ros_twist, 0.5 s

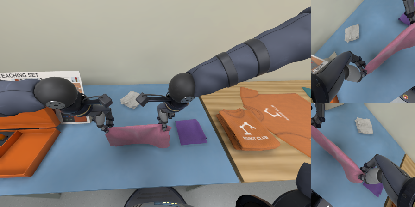R 358 -48 159, -34 0 -94, 92 19 -34, 0, tips 15 39 125, 24 51 126, 6 51 127, -10 43 56, -22 42 51. L 356 180 160, -34 -1 -94, -93 16 34, 0, tips 15 -43 122, 23 -58 125, 6 -56 124, -10 -43 56, -22 -42 51. Base. Head -3 46. Camera 130 -4 533, 70 -4 -72, -5 -100 0

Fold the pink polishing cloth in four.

right_twist: {linear: {x: 0.101, y: 0.002, z: -0.076}, angular: {x: 0.02, y: -0.09, z: 0.08}}
right_gripper: {position: 0.000}
right_thumb: {thumb_x: 0.000, thumb_y: 0.000, thumb_z: 0.000}
right_index: {index_x: 0.000, index_y: 0.000, index_z: 0.000}
right_middle: {middle_x: 0.000, middle_y: 0.000, middle_z: 0.000}
right_ring: {ring_x: 0.000, ring_y: 0.000, ring_z: 0.000}
right_little: {little_x: 0.000, little_y: 0.000, little_z: 0.000}
left_twist: {linear: {x: 0.101, y: 0.001, z: -0.077}, angular: {x: 0.00, y: -0.10, z: -0.04}}
left_gripper: {position: 0.000}
left_thumb: {thumb_x: 0.000, thumb_y: 0.000, thumb_z: 0.000}
left_index: {index_x: 0.000, index_y: 0.000, index_z: 0.000}
left_middle: {middle_x: 0.000, middle_y: 0.000, middle_z: 0.000}
left_ring: {ring_x: 0.000, ring_y: 0.000, ring_z: 0.000}
left_little: {little_x: 0.000, little_y: 0.000, little_z: 0.000}
cmd_vel: {linear: {x: 0.000, y: 0.000}, angular: {z: 0.000}}
head: {pan: 0.00, tilt: 0.00}
